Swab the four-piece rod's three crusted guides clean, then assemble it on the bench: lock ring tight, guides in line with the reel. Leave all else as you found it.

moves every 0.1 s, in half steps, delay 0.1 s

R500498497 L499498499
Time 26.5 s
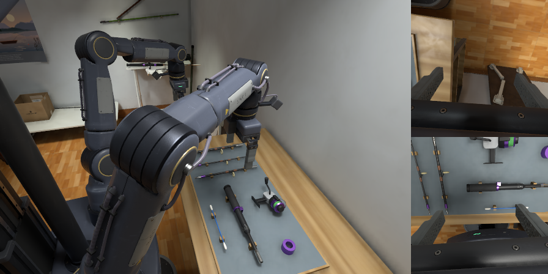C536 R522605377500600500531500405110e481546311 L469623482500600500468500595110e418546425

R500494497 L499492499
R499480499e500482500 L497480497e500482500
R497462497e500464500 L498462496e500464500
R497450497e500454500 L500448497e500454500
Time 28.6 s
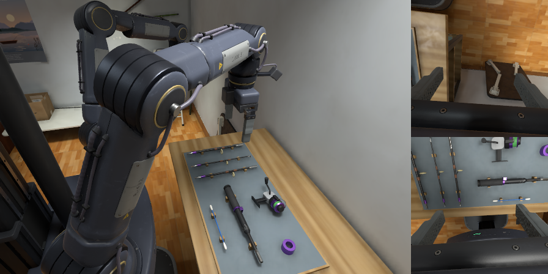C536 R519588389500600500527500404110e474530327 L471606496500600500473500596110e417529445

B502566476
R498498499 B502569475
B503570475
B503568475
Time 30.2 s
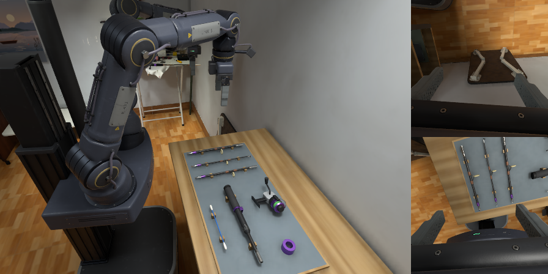C536 R512588435500600500511500401110e458530378 L482606548500600500489500599110e420529503

hold
R497502493498502499460 L500500493500500500460
R498518473495512492460 L507508469500500500460
R497538447492526486460 L516516438497498501460
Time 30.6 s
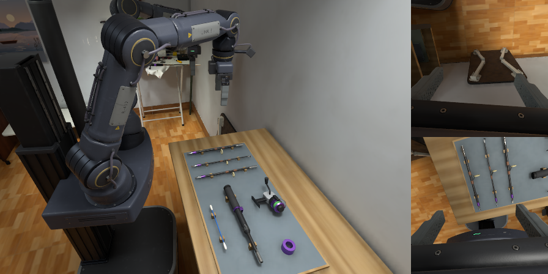C536 R512589434501600499510499400110e457529377 L482606547500600500489500599110e420529503

R494556420486538480500 L527524409496496500460
R494566405484546476500 L532530391496496500460
R493570398483550474460 L535534383496496500460
R494574394481552473460 L536536377496496500460
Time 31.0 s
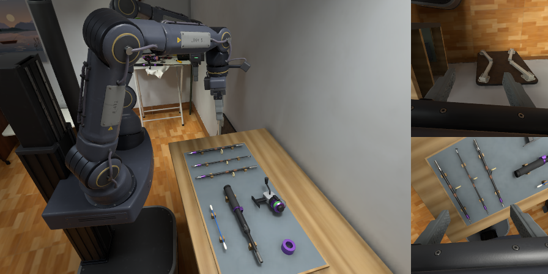C536 R511601418514598487480490403078e449525370 L488612528500600497487503599058e420528501

R492572397481552473460 L536536382496496500465
R491572399481552473469 L535536383495496501500
R490572396481552473500 L535534383495496501500
R490572396481550473500 L535534383494498499500
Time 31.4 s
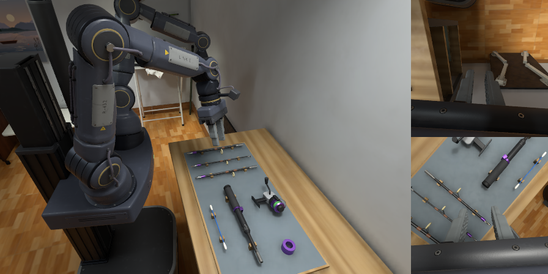C536 R510617396524591467444485419026e446524370 L496620504499600494483506598016e427529501

R488572395481552473500 L535536379494498499500
R486568398481552473500 L535534383494496499500
R487570397481552473500 L535536383495496501500
R486570398483550474500 L536536382496496500500
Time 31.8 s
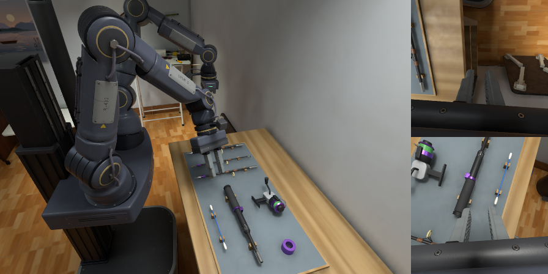C536 R508632375524581446416490447026e450527380 L504628479499600490481510598016e439531498

R487560413484544476500 L537534380496496500500
R489544433488534481500 L535534383494496499500
R493526461493520489500 L536534382494496499500
L535534383494496499500
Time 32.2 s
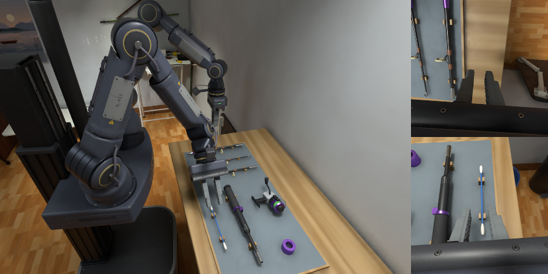C536 R506643358518571432404500473026e459533392 L511635455499599487478513597016e454536489

L536534382494496499500
L534534390496496500500
L529530401496496500500
L523524423496498500500
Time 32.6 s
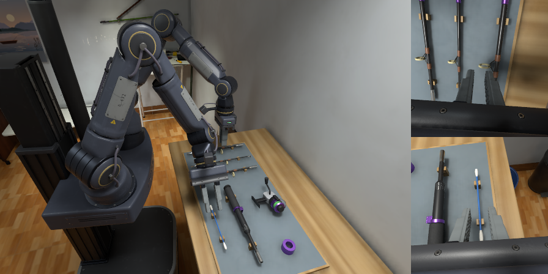C536 R506644358518571432403500474026e459533392 L518642433499599484476515596016e464541480

L512512456
hold
hold
hold
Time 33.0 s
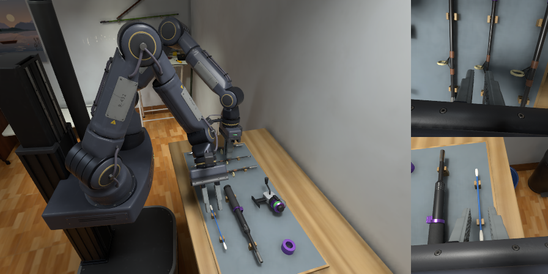C536 R506644358518571432403500474026e459533392 L521645423499598482475517595016e470544473

hold
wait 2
L497496501
hold
L497498501
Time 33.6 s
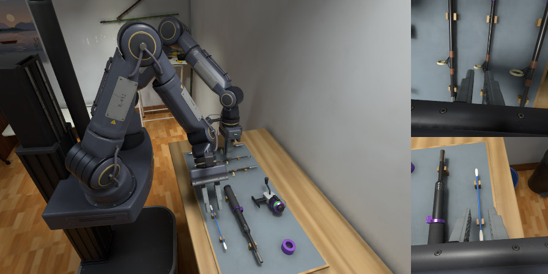C536 R506644358518571432403500474026e459533392 L521645423500598482475517595016e469544473

hold
hold
R504516477 L499518497500498500500
R511532458 L500536496
R513540452500498500500 L500540496499498502500
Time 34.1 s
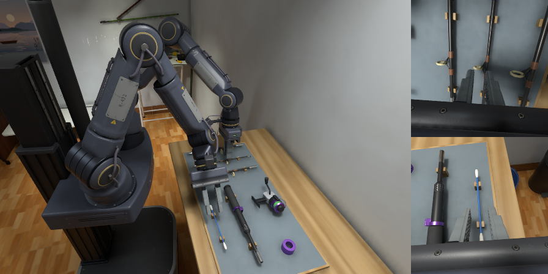C536 R507647353518571432403500475026e462535393 L521649423499598482474517595016e471546472

R508534463 L499528497
R502518478 L497514501
R501506491 L497510501
hold
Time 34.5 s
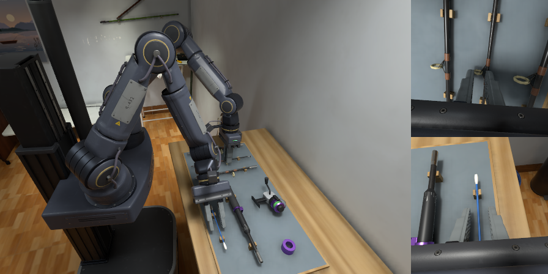C536 R508652348519571432404500474026e467539395 L522652422500598481474518595016e472547472

R499500502500500500474
hold
hold
R500498500
hold
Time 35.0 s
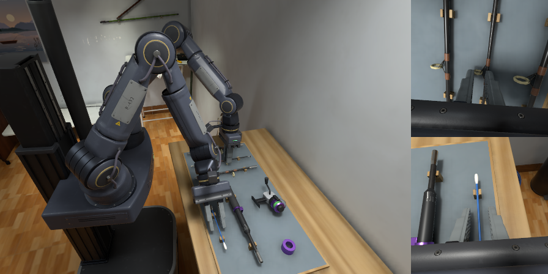C536 R508652348519571432404500474013e467539395 L522652422499598481474518595016e472547472

hold
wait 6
R498496499
hold
hold
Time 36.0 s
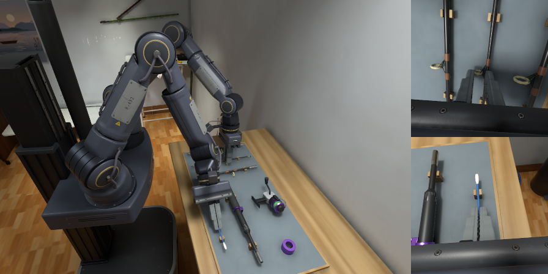C536 R509652348519571432404500474001e466539394 L522652422499598481474518595016e472547472

hold
R497468501
R497436505500496500500
R494428526497476505500
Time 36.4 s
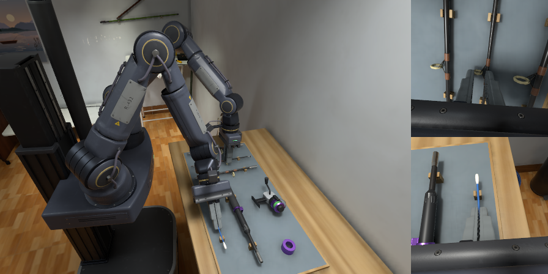C536 R508650348519571432404500474001e465537393 L522652422499598481474518595016e472547472

R492444551494456510500
R489468568490442513500
R488486579489434514500
R487498581490432517500
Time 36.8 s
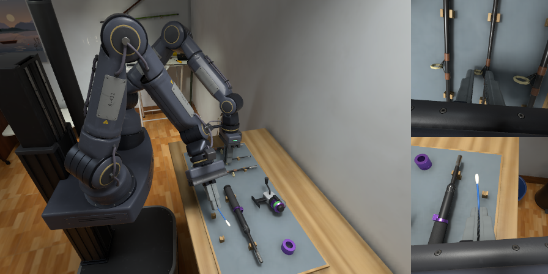C536 R507638359535570438418492444001e449528387 L522652422499598481474518595016e472547472

R486500582490432517500
R484500581491432515500
R483500583491432515500
R482500585491432515500
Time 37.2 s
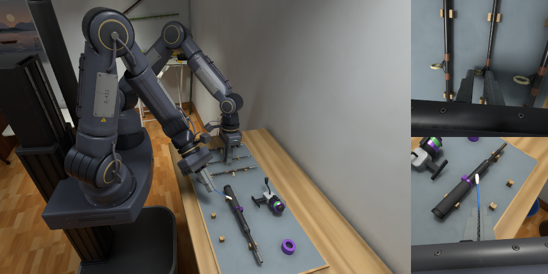C536 R504638376554571455455478413001e442525386 L522652422499598481474518595016e473547472

R482500585491432515500
R480502584490432517500
R480502584490432517500
R479502581492436516500
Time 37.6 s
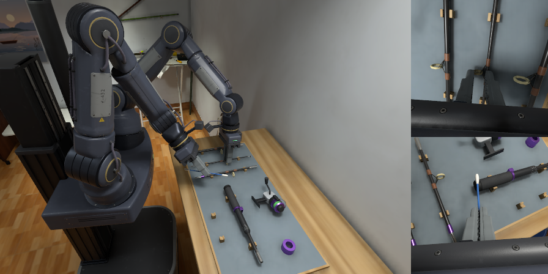C536 R501638392562575475498470405001e439524383 L522652422499598481474518595016e473547472

R483506576493440515500
R498520562494454510500
R515536549496468507500
R527548533
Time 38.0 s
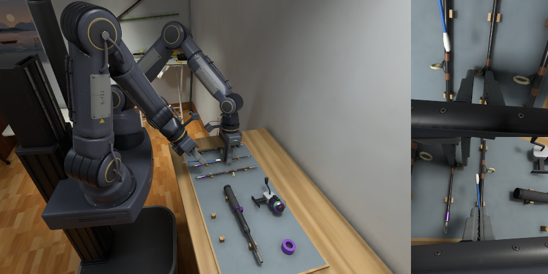C536 R499641409559580498542466416001e441525384 L522652422499598481474518595016e473547472

R529550522
R519532511
hold
R499498497500498500500
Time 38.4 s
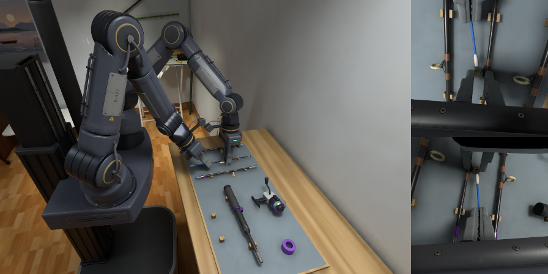C536 R503649413559581500546467418001e448529393 L522652422499598481474518595016e473547472

hold
R498500499500500500500
hold
hold
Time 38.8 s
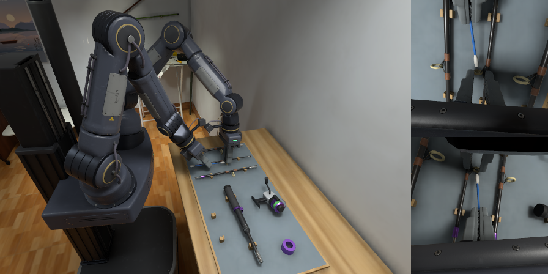C536 R503649413558581500546467418001e448529393 L522652422499598481474518595016e473547472

R508500502
R516504505
R519506507
R516504508
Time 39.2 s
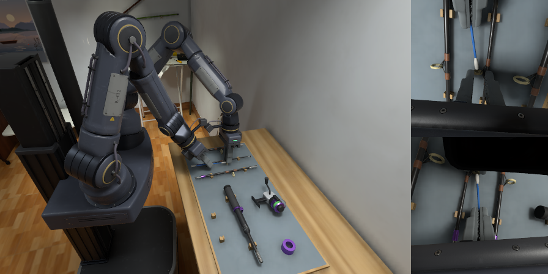C536 R506650413559581500546467418001e449530394 L522652422499598481474518595016e473547472

R515502502
R514502497
R508508498
R501510503
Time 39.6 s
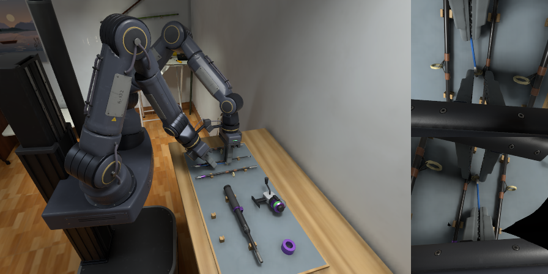C536 R509651414558581500546467418001e452531395 L522652422499598481474518595016e473547472

R488504504
R480494507
R485486505e477492500
R495484504502500501500
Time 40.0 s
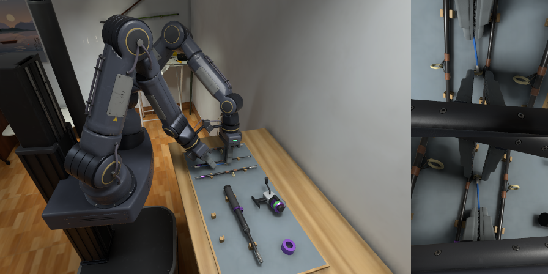C536 R507651415559581500546466418001e450531396 L522652422499598481474518595016e472547472

R509488501
R517492499
R517498494
R510504492
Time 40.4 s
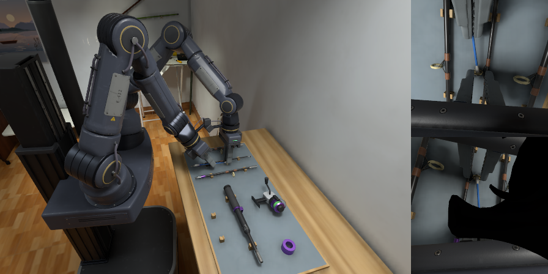C536 R508650414557582500547467418001e450530394 L522652422500598481474518595016e472547472

R497506493
R485506498
R484502504
R491496511
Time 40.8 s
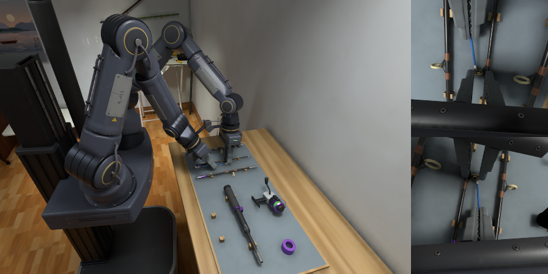C536 R507651414558581500546467418001e451531395 L522652422500598481474518595016e472547472

R503492514
R512488512e489498507
R514490504
R509490493
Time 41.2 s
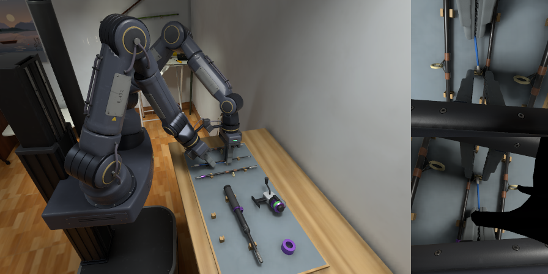C536 R508650415558582499546467417001e449531396 L522652422500598481474518595016e473547472

R501494487
R492500481
R490506489
R492508502
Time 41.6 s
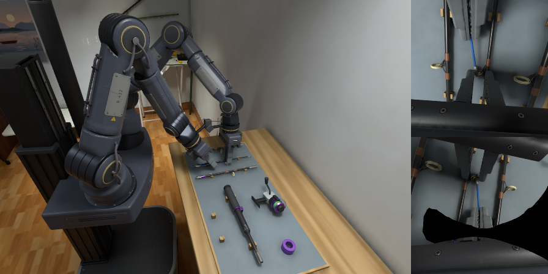C536 R508650413558581501547467418001e451530394 L522652422500598481474518595016e473547472

R499506513
R507500520
R509494517
R503488507
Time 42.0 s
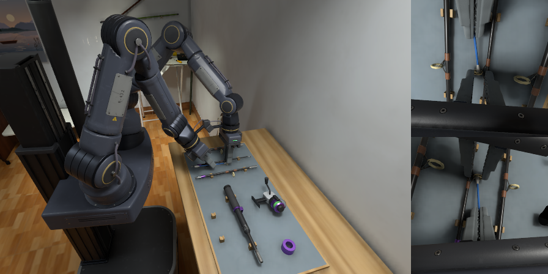C536 R508651415559581500545467417001e451531396 L522652422500598481474518595016e473547472

R496484495e484490488
R491486488
R490492485
R497500486
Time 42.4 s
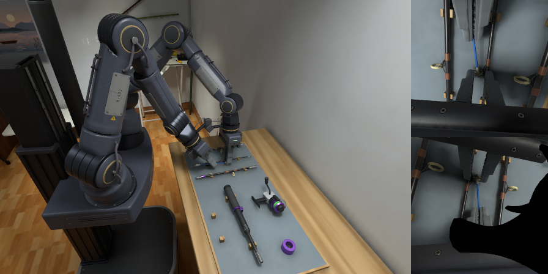C536 R508650414558582500546467418001e449530396 L522652422499598481474518595016e472547472

R504510498
R509514508
R505508515
R498498515
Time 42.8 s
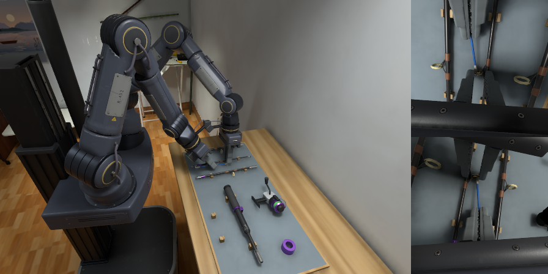C536 R509652414558581500546467417001e451532397 L522652422500598481474518595016e473547472

R489488507
R486482501
R490484494
R499488490
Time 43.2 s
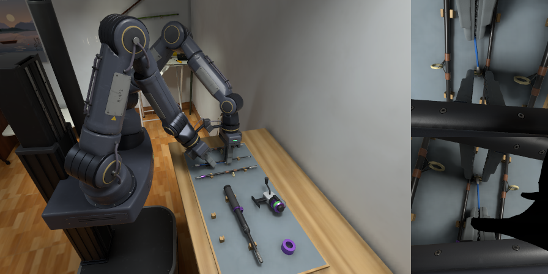C536 R507650415558581499545467417001e449531396 L522652422499598481474518595016e472547472

R508496491e502500497
R515506495
R512512500
R500512504
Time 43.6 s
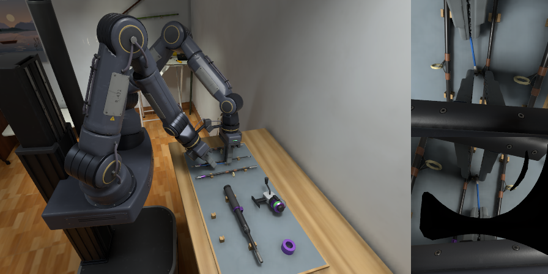C536 R508650414558582501547468418001e449530395 L522652422500598481474518595016e472547472

R487504506
R480494507
R485488505
R495486504
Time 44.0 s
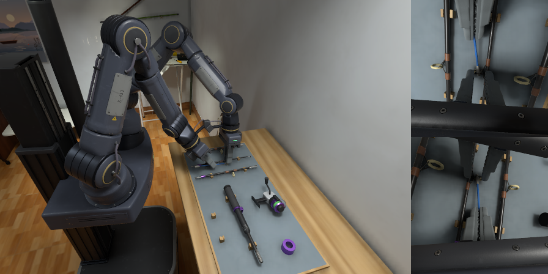C536 R507651415559581500545467417001e450531397 L522652422499598481474518595016e473547472

R508488502
R517492499
R516498496
R508504495
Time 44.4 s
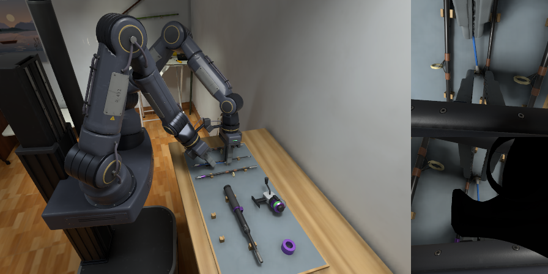C536 R508650414558582500546467418001e449530396 L522652422500598481474518595016e473547472

R497502498
R487498499e490498505
R479494497
R475492492
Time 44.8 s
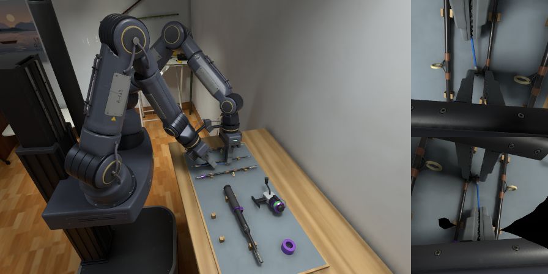C536 R508650414558581500546467417001e449530396 L522652422500598481474518595016e472547472

R482494491
hold
hold
hold
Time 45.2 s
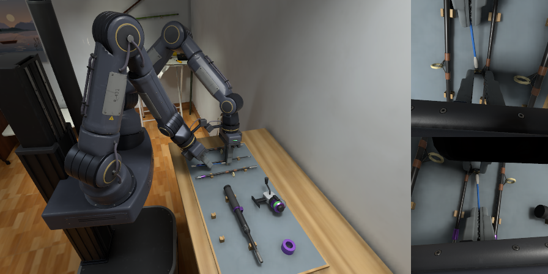C536 R504649413559581500546467417001e447529394 L522652422500598481474518595016e473547472

R502502504
R508504507498500499500
R514504508
R517502506
R516502500
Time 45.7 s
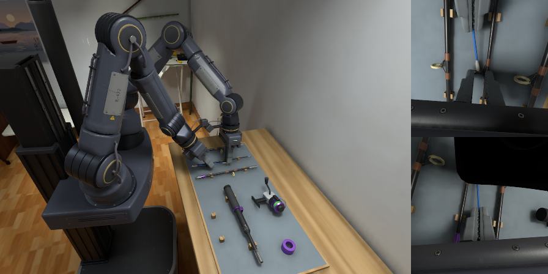C536 R507650414559581500546466418001e448531397 L522652422500598481474518595016e473547472

R514498497
R509498496
hold
R496500495
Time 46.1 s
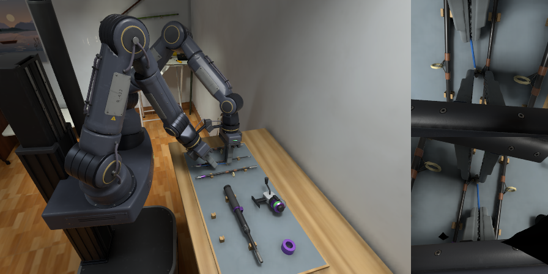C536 R509651414558581500546467418001e450531396 L522652422500598481474518595016e472547472

R488502493
R488502493
R495500497500500500500
R506498501
